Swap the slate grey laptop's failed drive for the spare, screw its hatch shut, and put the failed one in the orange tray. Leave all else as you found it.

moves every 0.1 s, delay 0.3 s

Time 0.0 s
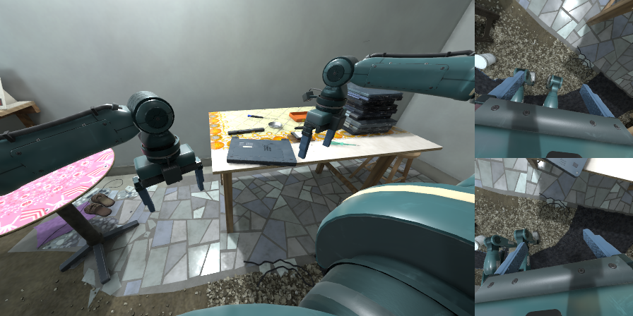C535 R556568353499600500584501554110e605511296 L460579316500600500584500554110e405534266 E467536

hold
R500498500 L500498500
R500493500e500493500 L500493500e500493500
R500486500e500485500 L500486500e500485500
R500479500e500479500 L500479500e500479500
R500474500e500477500 L500474500e500476500
R500472500e500476500 L500472500e501475500
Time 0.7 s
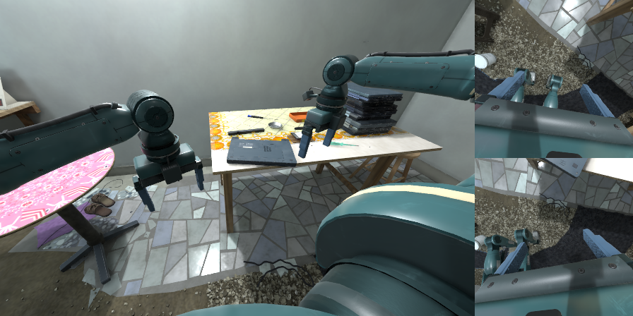C535 R556568353499600500584501554110e605511296 L460578316500600500584500555110e405533266 E467536

R500474500e500476500 L500474500e500475500
R500478500e500477500 L500478500e500477500
R500477500e500477500 L500477500e500477500
R500477500e500477500 L500477500e500478500
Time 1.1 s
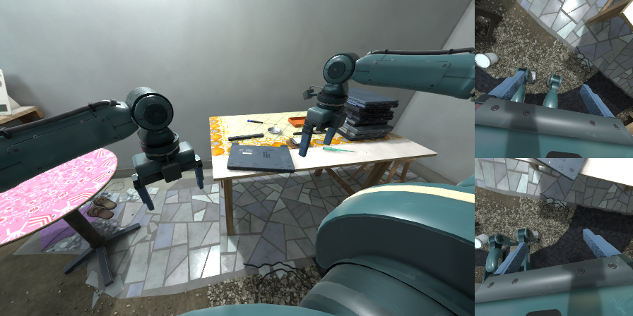C535 R556566353500600500584501554110e604511296 L459577316500600500584500555110e405533266 E467536

R500476500e500477500 L500477500e500477500
R500478500e500477500 L500478500e500478500
R500479500e500478500 L500478500e500478500
R500480500e500478500 L500479500e500478500
